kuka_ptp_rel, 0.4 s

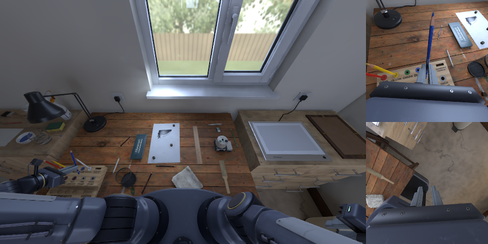R joints 49 -26 -32 120 -18 63 -26, 35 -471 282, 0 0 -100, -76 -65 0, 22. L joints 92 28 16 99 44 51 -131, 275 573 135, 66 -21 -72, -30 -95 0, 6. Torso joints 520. Base. Head 0 50. Camera 47 1 779, 64 0 -77, 0 -100 0

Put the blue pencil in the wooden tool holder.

L: PTP_REL {A1 2.81, A2 7.72, A3 2.83, A4 -5.22, A5 7.10, A6 1.60, A7 -4.49}
L: GRIP(0.3)
